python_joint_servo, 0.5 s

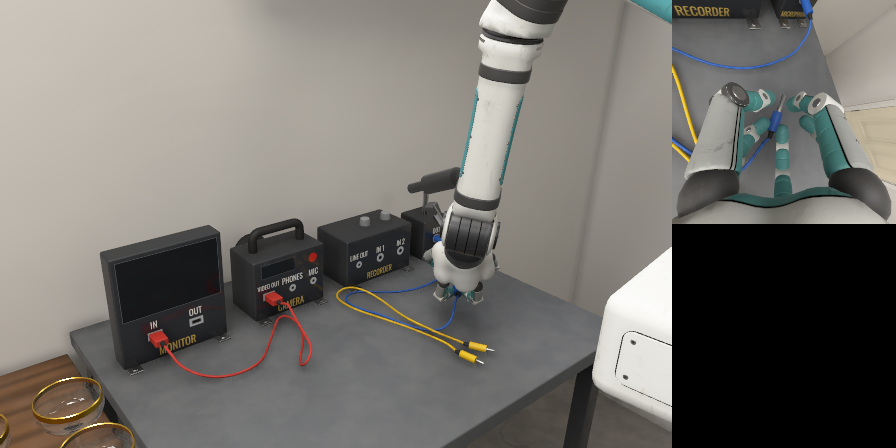R joints 14 58 113 47 -41 101, 576 -251 64, 42 -60 -68, -90 -35 -25, 40, tips 0 -30 147, 18 -6 147, 17 24 147, -16 18 147, -29 -4 149. Torso joints 811. Base. Camera 34 603 573, 66 -65 -38, -70 -71 1
arm.servo_j([0.239, 1.021, 1.971, 0.827, -0.722, 1.766])
arm.gripper.move(0.040)
arm.move_thumb(0.000, -0.030, 0.147)
arm.move_index(0.018, -0.006, 0.147)
arm.move_middle(0.017, 0.024, 0.147)
arm.move_ring(-0.016, 0.018, 0.147)
arm.move_little(-0.029, -0.004, 0.149)
torso.move(0.811)
base.move(0.000, 0.000, 0.000)

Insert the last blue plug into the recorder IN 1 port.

arm.servo_j([0.327, 1.013, 1.974, 0.332, -0.693, 1.842])
arm.gripper.move(0.038)
arm.move_ring(-0.020, 0.011, 0.145)
arm.move_little(-0.024, 0.004, 0.146)
